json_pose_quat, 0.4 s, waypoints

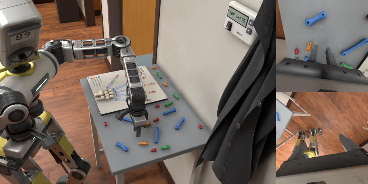R 265 -305 295, 0 0 -100, 0 -100 0, 110. L 460 104 41, 0 0 -100, -51 86 0, 26. Base. Camera 644 -665 910, -18 76 -63, 97 24 1
{"right": {"position": [0.265, -0.305, 0.295], "rotation": [0.000, -1.000, 0.001, 0.000], "gripper": 0.110}, "left": {"position": [0.460, 0.104, 0.041], "rotation": [0.002, -0.264, 0.965, -0.001], "gripper": 0.026}, "base": [0.000, 0.000, 0.000]}

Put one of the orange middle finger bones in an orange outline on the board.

{"right": {"position": [0.264, -0.305, 0.295]}, "left": {"position": [0.461, 0.109, 0.055], "rotation": [-0.002, -0.260, 0.966, -0.001]}, "base": [-0.001, 0.000, 0.000]}
